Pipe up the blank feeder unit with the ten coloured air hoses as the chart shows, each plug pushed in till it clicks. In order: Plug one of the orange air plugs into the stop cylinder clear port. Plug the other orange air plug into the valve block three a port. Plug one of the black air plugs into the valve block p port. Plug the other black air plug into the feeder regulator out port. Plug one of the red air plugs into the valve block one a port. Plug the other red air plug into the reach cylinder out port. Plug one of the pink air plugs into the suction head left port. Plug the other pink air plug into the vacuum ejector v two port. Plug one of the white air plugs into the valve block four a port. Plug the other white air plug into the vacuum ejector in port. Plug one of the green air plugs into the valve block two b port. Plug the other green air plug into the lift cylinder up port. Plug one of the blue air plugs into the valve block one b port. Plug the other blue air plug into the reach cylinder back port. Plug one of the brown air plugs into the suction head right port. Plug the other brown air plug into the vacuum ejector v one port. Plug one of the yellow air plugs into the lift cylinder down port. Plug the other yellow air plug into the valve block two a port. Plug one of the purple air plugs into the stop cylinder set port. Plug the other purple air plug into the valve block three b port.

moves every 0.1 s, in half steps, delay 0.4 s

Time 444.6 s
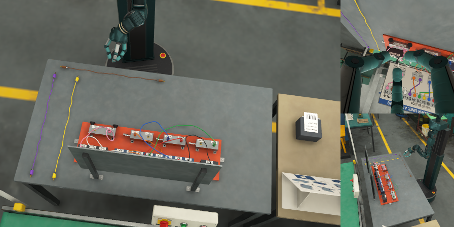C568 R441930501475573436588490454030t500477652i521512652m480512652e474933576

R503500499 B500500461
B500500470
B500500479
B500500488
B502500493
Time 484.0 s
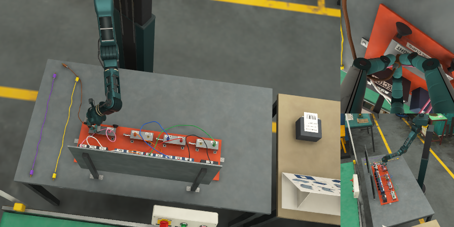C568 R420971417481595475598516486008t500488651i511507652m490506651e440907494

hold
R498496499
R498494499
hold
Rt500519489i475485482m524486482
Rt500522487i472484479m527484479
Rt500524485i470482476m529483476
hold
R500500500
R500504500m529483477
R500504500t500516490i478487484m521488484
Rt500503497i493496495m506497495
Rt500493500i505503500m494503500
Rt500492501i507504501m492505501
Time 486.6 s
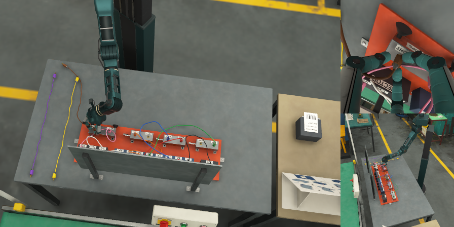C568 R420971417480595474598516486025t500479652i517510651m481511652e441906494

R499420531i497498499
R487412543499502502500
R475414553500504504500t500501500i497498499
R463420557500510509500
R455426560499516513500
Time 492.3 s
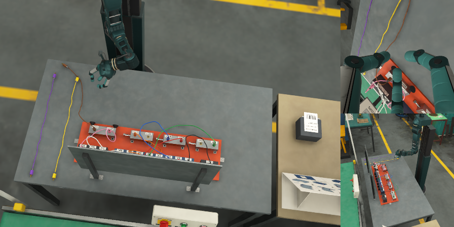C568 R418945475445583487583554488031t500477652i521512652m479512652e443920542

R436522540516534513500
R433528543516532513500
R432536544514530512500
R435556544511528513500
R443574537509524512500
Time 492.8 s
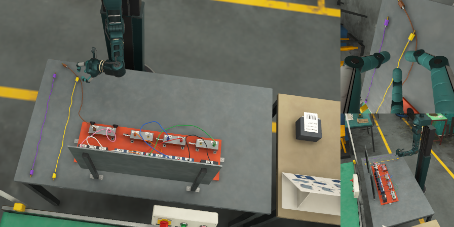C568 R399951489436575518570566473031t500477652i521512652m479512652e445921540

R454582529508518511500
R465580522505514507500
R475564516503508504500
R483544511
R490522506
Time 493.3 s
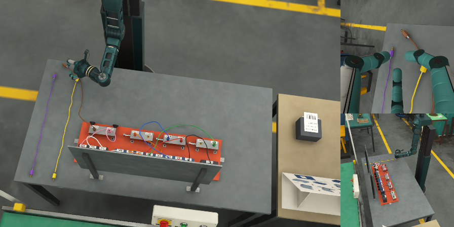C568 R382965502436564542554577465031t500477652i521512652m479512652e443920530

R496506503
hold
hold
R493500517
R482502536500498500500
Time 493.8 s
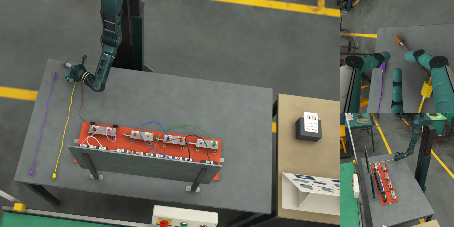C568 R377977505436561547549579464031t500477652i521512652m479512652e441920524

R476506546
R475510545
R479516534
R485518519
R490516510
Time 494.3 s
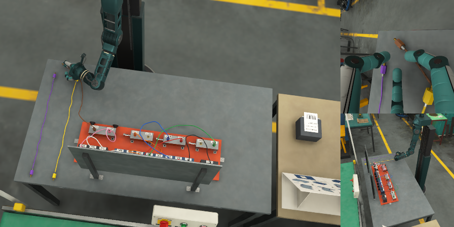C568 R374978510436562546550579464031t500477652i521512652m479512652e442920529

R494514506
hold
hold
R500502500t500502500i499499500m501499500
Rt500504500i497498500m503498500
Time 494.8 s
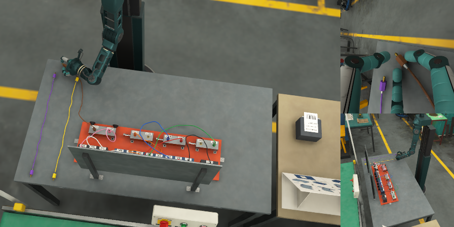C568 R370982517436562546550579464031t500477652i521512652m479512652e441920530

hold
Rt500504501i497498501m503498501
Rt500504501i497498501m503498501
Rt500505500i496498500m504498500
Rt500506500i495497500m505497500
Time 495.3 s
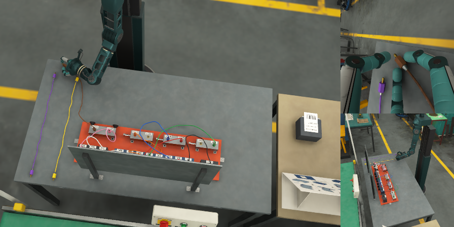C568 R370982517436562546550579464025t500479652i518510652m482511652e441920530

Rt500506500i499499500m501499500
Rt500505500
Rt500506500m500500499
Rt500506500
Rt500502499i495497498m505497498
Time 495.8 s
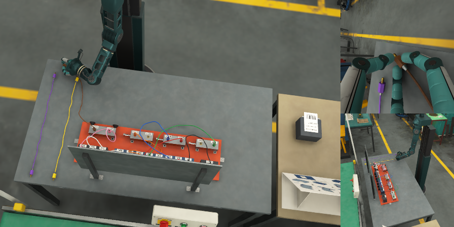C568 R370982517436562546550579464015t500487653i515508653m485509653e441920530

Rt500508494i485492492m515491492
Rt500516488i475485483m525485484
Rt500521485i469482476m531482477
Rt500515490
Rt500513491m529484477
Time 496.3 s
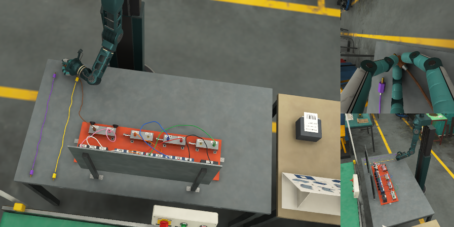C568 R370982517436562546550579464010t500494652i514508653m486508653e441920530

hold
Rt500512492
R500500500m529484477
R504488493m529484477
R508472482
R515454469500498500500i470484476m530484476
R521442459i470484476m530484476
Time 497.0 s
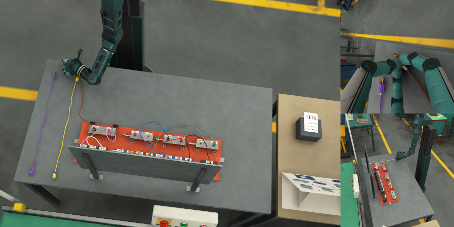C568 R370982517436562546550579464001t500500648i511506651m489506651e441920530

R527436451499494502500t500511493i470484476m530484476
R530434441497490501500i470484476m530485476
R532434438495486502500i470484476m530485476
R534434434493486501500i470484476m530485476
R534436434493484501500i469485476m530485476
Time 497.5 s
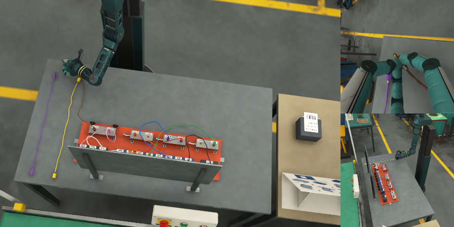C568 R373971509436562545550579464001t500500648i511506651m489506651e443921532

R535436433495484502500i469485476m531485476
R536438431495484502500i469485475m531485475
R536440431493486501500t500510493i469485475m531485475
R533444436493486501500i469485475m531485475
R531446440495488502500t500510494i469485475m531485475
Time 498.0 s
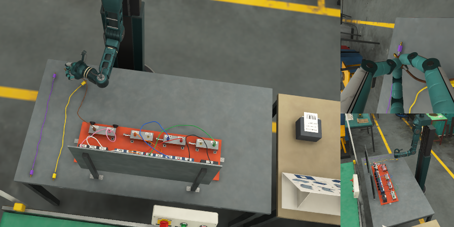C568 R382954492430563532555577467001t500500648i511506651m489506651e444921531

R525454450497492501500i469485475m531485475
R519466462497494501500i469485475m531485475
R509482480i469485475m531486475
Ri468485475m532486475
Ri468486475m532486475
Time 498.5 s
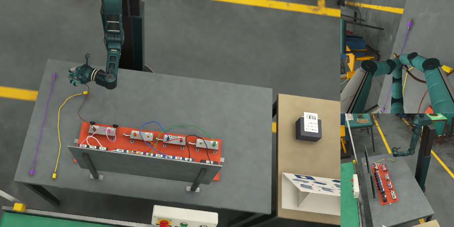C568 R392938474426564520558576470001t500500648i511506651m489506651e445920522

Rt500509494i468486475m532486475
Ri468486474m532486474
Ri468486474m532486474
Ri468486474m532486474
Rt500509495i468486474m532486474 B504500500
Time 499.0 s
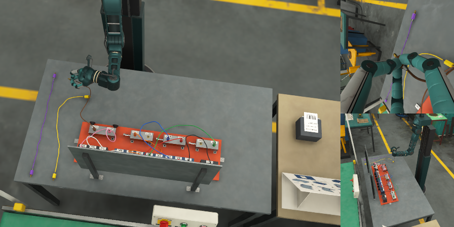C568 R393935470425564518558576470001t500500648i511506651m489506651e445919520

Rt500508495i468486474m532486474 B517500501
Ri468486474m533486474 B532500501
Ri467486474m533486473 B542500502
Ri467486473m533486473 B542500502
Ri467486473m533486473 B534500502
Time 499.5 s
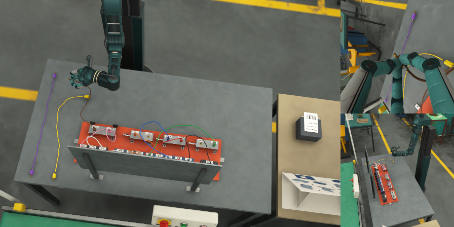C568 R393935470425564518558576470000t500500648i511506651m489506651e445919518

Rt500507496i467486474m533486473 B518500502
Ri467486474m533486473
Ri467486474m533486473
Ri467486473m533486473
Ri467486473m533486472
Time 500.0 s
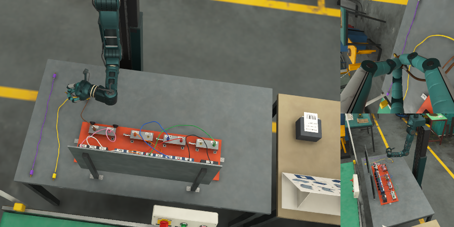C568 R391936449425564518558576471000t500500648i511506651m489506651e443919501

Ri467486473m533486472
Rt500506496i467486473m533486472
Ri467486474m533487473
Rt500506497i467486474m533487473
Ri467486473m533487473
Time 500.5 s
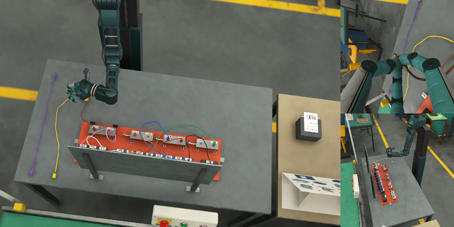C568 R391935451425564517558576470001t500500648i511506651m489506651e443919500

Ri467486473m533486472
Ri467486473m533487472
R500502496i467487474m533487473
R512506495t500505497i467487473m533487472
R528512495498498499500i467486473m534487472
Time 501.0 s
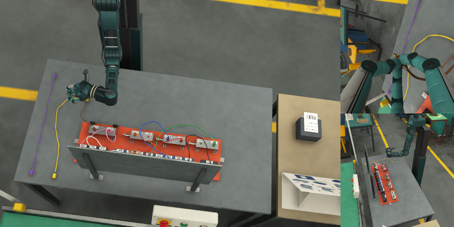C568 R391935451425564517558576470001t500500648i511506651m489506651e443919500

R539514492494494494500i467486473m534487472
R542518487487488486500i467487473m534487472
R541518479481484480500t500504498i467487473m534487472
R541516475478484474500i467487473m534487472
R538514469477488471500i467487473m534487472
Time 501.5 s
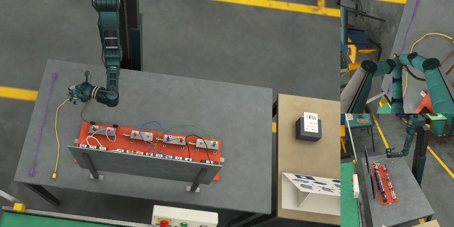C568 R395937449425565516559575471001t500500648i511506651m489506651e444919500

R534510464478492469500i467487473m534487472
R528506458479494468500i467487473m534487472
R523504455480496466500i467487473m534487472
R517502452478498465500i466487473m534487472
R513498452480500466500i466487473m534487472
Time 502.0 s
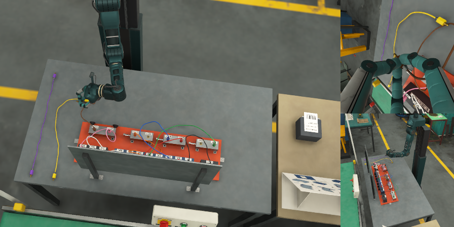C568 R405941443438578497575558467001t500500648i511506651m489506651e445920503

R509496455480502466500i467487473m534487472
R507496454480502466500i467487473m534487472
R505496455483502465500i466487473m534487472
R503494454483502465500i466487472m534487471
R500494454483502465500i466487472m534487471
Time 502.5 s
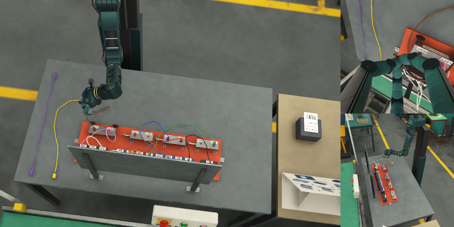C568 R412943429467592477589522461001t500500648i511506651m489506651e444918496

R498494453483504465500i466487472m534487471
R499494452485504464500i466487472m534487471
R499494452488504464500t500503498i466487472m535487471
R500496450492504461500i466487472m535487471
R500498447496502461500i466487473m535487471
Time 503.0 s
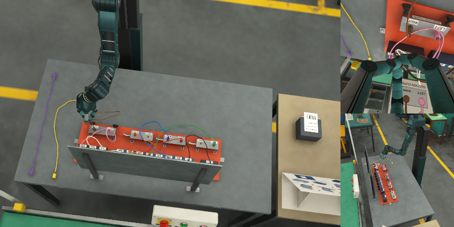C568 R414941416496592462590486458001t500500648i511506651m489506651e439916488

R500504447503500463500i466487473m535487471
R499508449509500464500t500503499i466487473m535487471
R497516452510498465500i466487473m535487471
R497526457510496466500i466487473m535487471
R495544468502498471500i466487473m535487471
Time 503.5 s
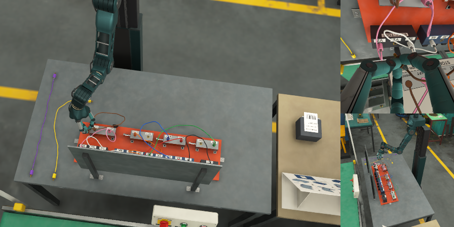C568 R415940402526586455578454457001t500499648i511506651m489506651e430910476

R495556476495502476500i466487473m535487471
R498556487494502485500i466487472m535488470
R499546493i466487472m535488470
R501528498i466487472m535488470
R501512498i466488472m535488470
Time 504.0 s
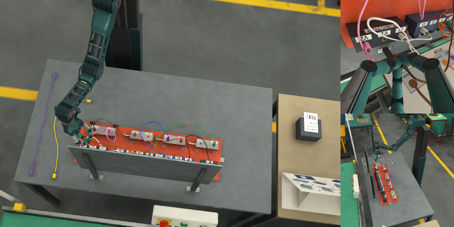C568 R415948391552576461561435455001t500499649i511506651m489506651e421901466

Ri466488472m535488470
R500500500i466488472m535488470
Ri466488472m535488470
R504510500i466488472m535488470
R511522497501500503500i466488472m535488470
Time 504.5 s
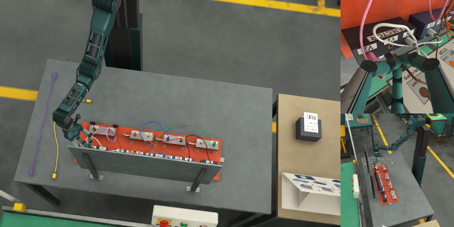C568 R415956389555573459558432456001t500499649i511506651m489506651e420900465

R509524496i466488472m535488471
R504518497i466488472m535488471
R500510500i466488472m535488471
R499504502i465488472m535488471
R502500505i465488472m535488471
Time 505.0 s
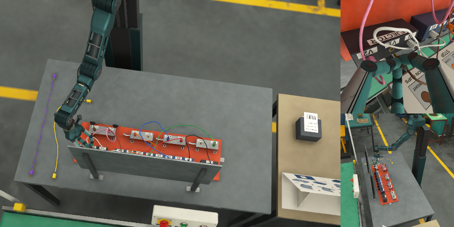C568 R416960389554574460559432456001t500499649i511506651m489506651e421900465

R507500508i465488472m535488471
R511500513i465488472m535488471
R513500514i465488472m535488471
R511500513i465488472m535488471
R509500509i465488472m535488471
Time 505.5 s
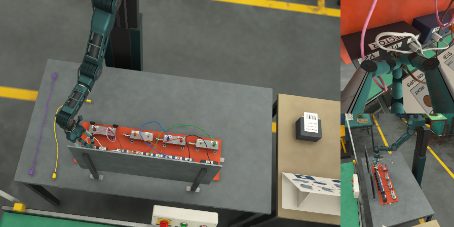C568 R417961390554574460559432456001t500499649i511506651m489506651e422901466

Ri465488472m535488471
R500500500i465488472m535488471
R496496495i465488472m535488471
R491492491i465488472m535488471
R491490488i465488472m535488471
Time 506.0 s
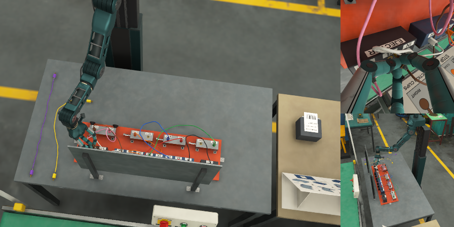C568 R419961392554574459559433456001t500499649i511506651m489506651e424904469

R489488487i465488472m535488471
R491492491i465488472m535488471
R494496494i465488471m535488471
Ri465488471m535488471
Ri465488471m535487471
